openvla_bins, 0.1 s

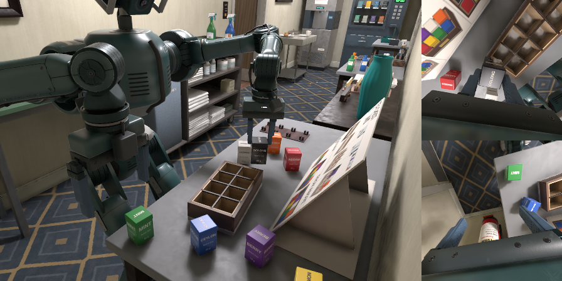R -160 85 493, -1 90 44, 55 -36 76, 110. L 141 -3 829, -2 90 44, -100 -4 4, 46. Base. Camera 516, 2 -90 -44

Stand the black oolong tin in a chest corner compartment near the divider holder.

128 128 128 128 128 128 255 124 131 125 128 146 137 97 128 128 128
